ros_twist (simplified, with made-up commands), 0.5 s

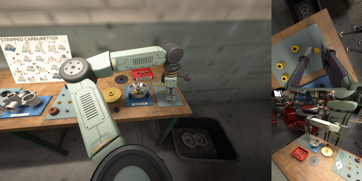R 582 -242 58, -10 -22 -97, -90 44 0, 24. Base. Head -5 46. Camera 236 -7 483, 69 -6 -72, -9 -100 0

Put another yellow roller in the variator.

twist: {linear: {x: 0.000, y: -0.003, z: 0.000}, angular: {x: -0.11, y: 0.06, z: 0.30}}
gripper: {position: 0.024}
cmd_vel: {linear: {x: 0.000, y: 0.000}, angular: {z: 0.000}}
head: {pan: 0.00, tilt: 0.00}
